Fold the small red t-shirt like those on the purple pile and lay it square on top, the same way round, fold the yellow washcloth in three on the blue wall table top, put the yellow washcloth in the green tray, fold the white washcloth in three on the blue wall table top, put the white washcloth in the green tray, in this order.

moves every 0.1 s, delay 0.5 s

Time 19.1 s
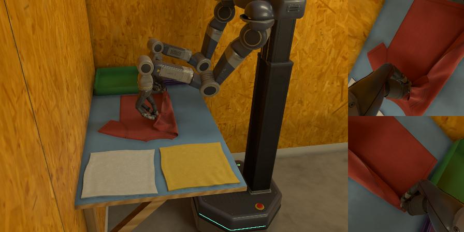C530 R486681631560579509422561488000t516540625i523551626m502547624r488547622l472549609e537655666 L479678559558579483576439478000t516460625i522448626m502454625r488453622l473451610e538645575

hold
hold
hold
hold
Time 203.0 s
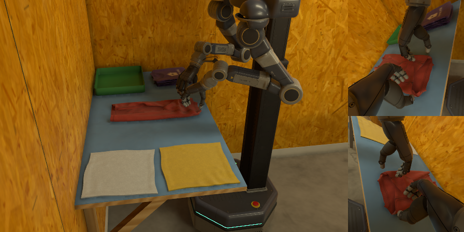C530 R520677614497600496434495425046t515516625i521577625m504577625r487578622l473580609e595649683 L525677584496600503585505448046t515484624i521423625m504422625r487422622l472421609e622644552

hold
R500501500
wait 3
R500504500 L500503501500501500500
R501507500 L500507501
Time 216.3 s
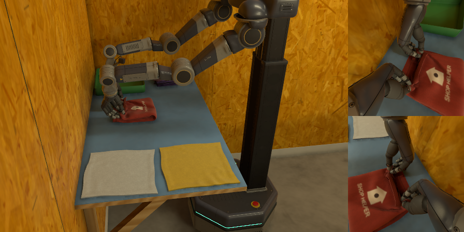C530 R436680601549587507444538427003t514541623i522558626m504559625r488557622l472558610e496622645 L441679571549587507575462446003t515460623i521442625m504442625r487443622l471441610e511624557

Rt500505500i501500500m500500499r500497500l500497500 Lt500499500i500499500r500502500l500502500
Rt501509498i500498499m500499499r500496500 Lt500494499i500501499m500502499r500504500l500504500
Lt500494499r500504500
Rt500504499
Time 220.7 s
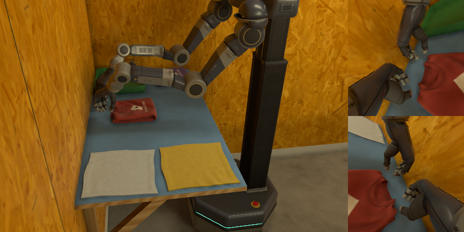C530 R422674599497600499434498425020t515529624i521564625m504564625r488565621l473567609e509639650 L426674569497600500585503448020t515470624i521436626m504435625r487435622l472433609e524640560

hold
hold
R503500501499503499500t500491500i500509500m500508500r500509500l500508500 L503500500501499499500t500509500i500491500m500492500r500492500l500492500
R504500502498506498500t500485500i500515500m500514500r500514500l500514500 L505500500502497498500t500516500i500485500m500486500r501490500l500486500
R505500502498508497500m500513500r500511500 L506500501503496497500m500487500r501490500l500487500
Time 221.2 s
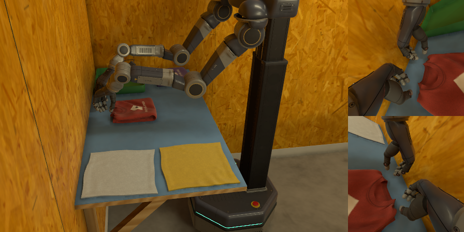C530 R421674599497600499434498425020t515529624i521564625m504564625r488565621l473567609e508639649 L426674569497600500585503448020t515470624i521436625m504435625r487435622l472433609e524640560

R506500503498510496500r500507500l500507500 L506501501503496496500i500493500r500492500
R506502503497511495500 L507502501504496496500
R506502503496511495500 L507501500504495496500
R506501503497511495500 L507501500504495496500
R507501503497511495500 L507501501504495496500
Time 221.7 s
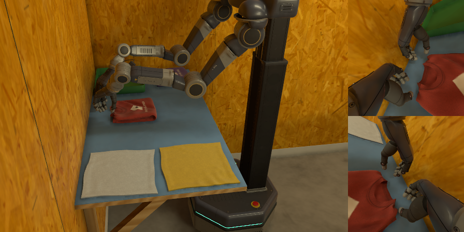C530 R422675599499600497429498429041t515519624i521575626m504575625r487575621l473578610e510640650 L427674569499600502587502450041t515481624i521425626m504425625r488427622l472422610e524640560

R507502503497511496500 L507501501504495496500
R506501503497510496500 L506501500504495496500
R505501503498508496500 L506501500503496497500
R504500502498506497500 L505501500502497497500
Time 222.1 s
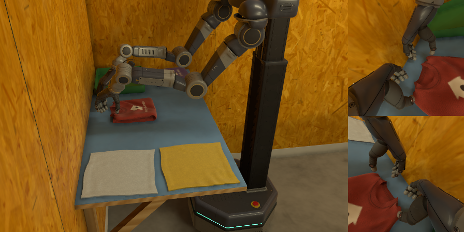C530 R425675600507599492417501444050t515515624i521579625m504579625r487580621l472582610e512642649 L430675570505599509590499457050t515486624i521421626m504421625r487421622l472418609e525641560

R503500501499504499500
hold
R501499500500500500500
hold
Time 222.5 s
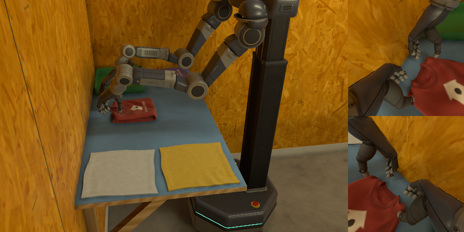C530 R428676601512598486410504457050t515514624i521579625m504579625r487580621l472582610e515644649 L433676570510598515593496464051t515486624i521421626m504420625r487421622l472418609e526642560

hold
L502499501
R501501500 L502501501
R502505500 L502506500500500501500
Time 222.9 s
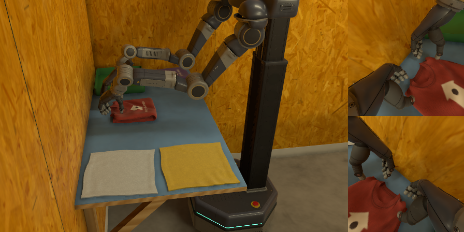C530 R428677601512598485408505460050t515514624i521579625m504579625r487580621l472582610e515644649 L433676570512598516594495465051t515486624i521421626m504420625r487421622l472418609e526642560

R503509500500500501500 L502509500
R503511500500500502500 L503511500500500501500
R503513500 L503512501500500502500
R502513500500500502500 L503513501500500502500
R503512500 L502511500
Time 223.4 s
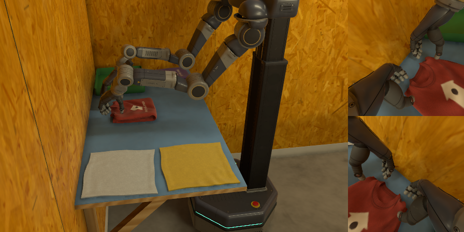C530 R428678601512598485408505460050t515514624i521579625m504579625r487580621l472582610e516645649 L434678570511598516594495465051t515486624i521421626m504420625r487421622l472418609e526642560

R503510500500500501500 L502510500500500501500
R502506499500500501500 L502507500
hold
R501503500 Lt499500501
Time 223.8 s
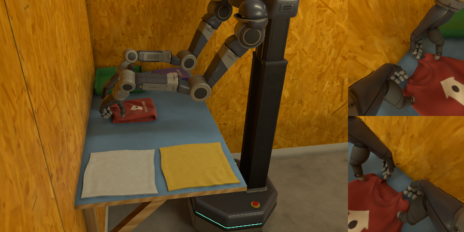C530 R429684601510598485408503460050t515514624i521579625m504579625r487580621l472582610e518647650 L434684570509598516594497465051t515486624i521421626m504420625r487421622l472418609e529645561

hold
hold
R502503500t500505500i500495500m500495500r500495500l500497500 L503504500t499495500i500505500m500505500r500505500l501504500
R503503501
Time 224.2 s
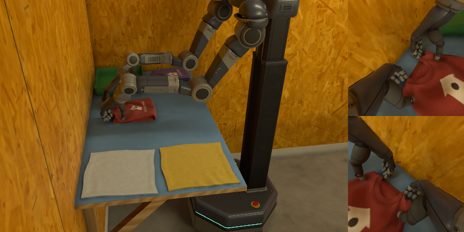C530 R429686601509598485408502460050t514515624i521579625m504579625r487580621l472582610e519647650 L434685570508598516594498465050t515485624i521421626m504420625r487421622l472418609e530645561

R504503501t500505500i500495500m500495500r500495500l500497500 L504504500i500506500m500505500r500506500l500504500
R503503501t500504500i500495500m500496500r500495500l500497500 L504504500500500501500t500495500i500506500m500505500r500506500l500504500
R503503501t500504500i500495500m500496500r500495500l500497500 L504504500i500506500m500505500r500506500l500504500
R503503501t501499500i500495500m500496500r500495500l500497500 L503504500t500495500i500506500m500505500r500506500l500504500
R503503501i500495500m500496500r500495500l500496500 L503505500i500506500m500505500r500506500l500504500
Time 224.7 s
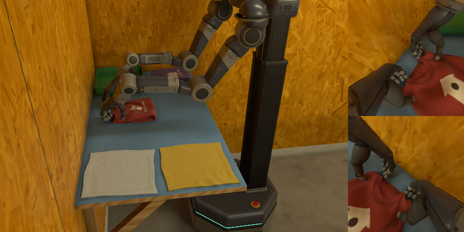C530 R429686601509598485408502460045t515516624i521575625m504576625r487576621l472579610e519647650 L435685570508598516594498465044t515484625i521425626m504424625r487424622l473421609e530645561

R504503501i500495500m500496500r500495500 L504505500t499495500i500506500m500505500r500506500l500505500
R504503501i500494500m500496501r500495500l500496500 L504504500t499494500i500507500m500505500r500506500l500505500
R504503501i500494500m500496501r500495500l500496500 L504505500t499494500i500507500m500505500r500506500l500505500
R504503501i500494500m500495500r500495500l500495500 L504505500t500494500i500507500m500505500r500506500l500505500
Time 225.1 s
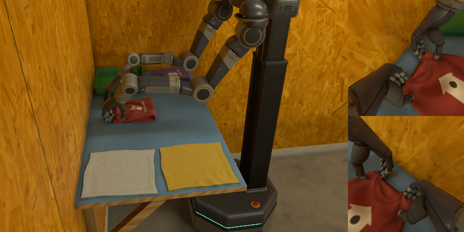C530 R430686601509598485408502460037t514519624i521570625m504571625r487571621l472576610e520648651 L435685570507598516594498465036t516481625i521431626m504430625r487431622l473425609e531646561

R504503501i500494500m500494500r500495500l500495500 L504505500t499493500i500508500m500505500r500506500l500505500
R504503501i500494500m500494500r500495500l500494500 L504505500t499493499i500508499m500506499r500506499l500506500
R504503502i500493500m500494500r500495500l500494500 L504505500t499497499i500509498m500506499r500506499l500506500
Ri500493499m500494499r500495500l500494500 L504505500i500509498m500505500r500506500l500506500
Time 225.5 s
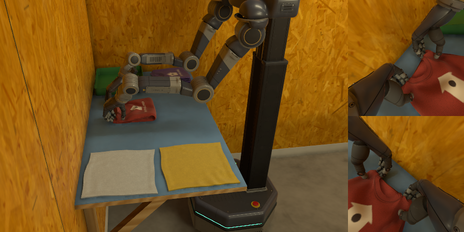C530 R431686602509598485408502460031t515520624i521564626m504566626r488564621l472572610e521648651 L436685570508598516594498465026t515477625i521438626m504436626r487439622l472431609e531646561

R504503502i500493499m500494500r500495500l500494500 L504505500m500504500r500505500l500506500
Ri500494499m500494500r500495500l500494500 L504505500m500505500r500505500l500506500
R504503502i500495499m500494500r500495500l501494500 L505505500m500505500l501506500
Rm500493499r500495500l501494500 Lm500505500l501506500
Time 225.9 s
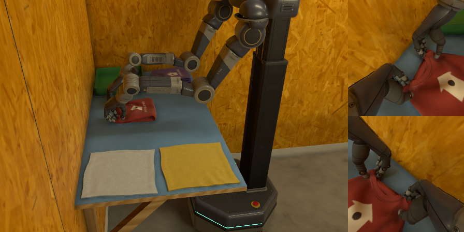C530 R432686602508598485408502460023t516520624i521556626m504558626r487557622l472564610e521649651 L437685569507598516594499465014t516474625i521446626m504444625r487447622l472439609e532647561

Rt499514499i499494498m500497498r500496500l500493499 Lt499497500i499502499m500501499
Rt501527494i499488495m501494496 Lt500485497i498508497m500503498
Rt502537488i498483491m501492495 Lt502473492i498514494m500506496
Rt502533488i498484492m501491496 Lt503466486i498519491m500509495
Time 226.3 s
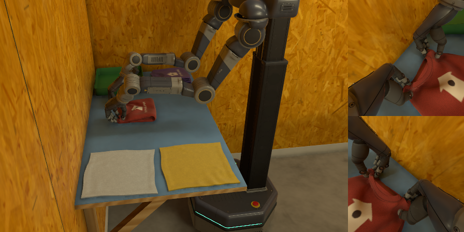C530 R433686602508598484408502460016t516519624i521549625m504551626r487551622l472556610e522649651 L438685569507598516594499465009t516473624i522450626m504449626r487452622l472447610e533647561

Rm500492497 L502505500t503467486i496520490m501510495
Rt502531488 Lt503467486i495519491
Rt502532488 L502505500m501510496
Lt503467486
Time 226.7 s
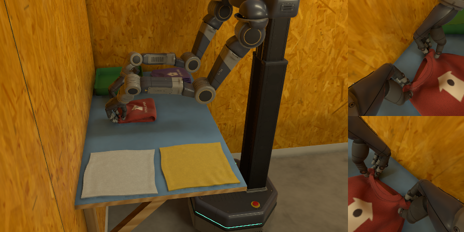C530 R433686603509598485408502460003t517528623i521546624m505546623r487547622l472549609e522650652 L438685569507598516594499465004t516469624i522451625m504450625r487453622l473451610e533647561

R501502500 L502504500t503466485m501511495
R502498500t502532487 L503500500
R502494501 L504496500t503465485
R503490501 L504491500
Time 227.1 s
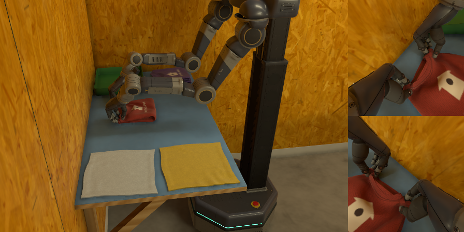C530 R433686603509598485408502460002t517528624i521546624m507545624r487547622l472549609e522650652 L438685569507598516594499465003t516468624i522451625m505451625r487453622l473451610e533647561

R504486501 L504487500
R504484501 L504485501
R503485501 L504484501
R503485501 L503485500e496497504
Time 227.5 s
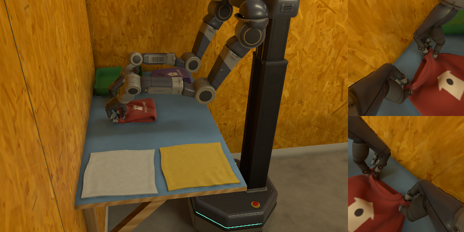C530 R433685603509598485408502460002t517529624i521546624m507545625r487547622l472549609e523650652 L438685569507598516594499465002t516468624i522451625m502453625r487453622l473451610e533648561

R503487501 L503487500
R503489501 L503489501
R502491501 L502491500
hold
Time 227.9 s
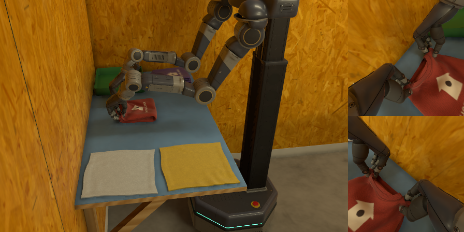C530 R434679603509598485408502460002t517529624i521547624m507545625r487547622l472549609e522650652 L440679569507598516594499465001t516468624i522451625m502453625r487453622l473451610e533648561

hold
R501500500
hold
hold
